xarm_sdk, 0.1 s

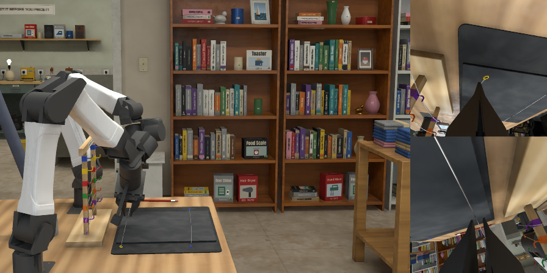R 229 61 863, -10 71 -70, -99 -3 11, 14. L 229 209 882, 1 -42 -91, 100 2 0, 0. Camera 431 -1500 1303, 1 99 -14, 100 -1 0
right.set_servo_cartesian([229.3, 60.6, 863.5, 170.7, 44.8, -94.9])
right.set_gripper_position(159)
left.set_servo_cartesian([229.2, 209.0, 882.5, 179.8, 24.7, 90.9])
left.set_gripper_position(0)

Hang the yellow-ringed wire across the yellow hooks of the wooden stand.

right.set_servo_cartesian([229.6, 61.2, 862.3, 170.8, 45.1, -94.8])
left.set_servo_cartesian([229.2, 209.0, 882.4, 179.8, 24.7, 91.0])
